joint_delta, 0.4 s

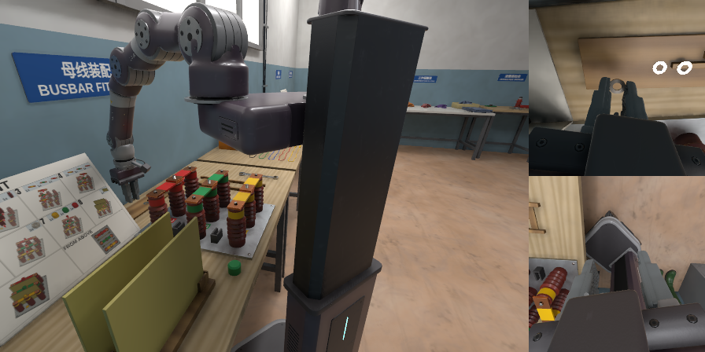R joints 35 28 21 131 -49 -1 48, 267 -331 1131, 1 1 -100, -56 -83 -1, 50. L joints 20 85 15 51 0 28 7, 511 352 918, 2 1 -100, 45 -89 0, 18. Torso joints 984. Base. Camera -429 407 1351, 76 -52 -39, -56 -83 1

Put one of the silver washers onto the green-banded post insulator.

R500500499500500500500500 L465215607762498423537496 B500500500
